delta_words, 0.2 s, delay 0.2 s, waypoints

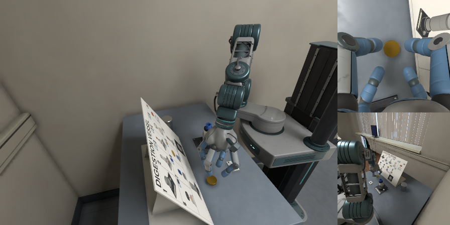R 128 499 387, -19 94 -28, -75 4 66, 55, tips 0 -37 157, 37 0 157, 0 37 157, -37 0 157. Base. Camera 572, -4 54 84, 100 7 0

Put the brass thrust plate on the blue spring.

R left 3 down 15 near 3 tipaway 5 tipright 3t500500500i500500500m500501500r500500500 B501500500
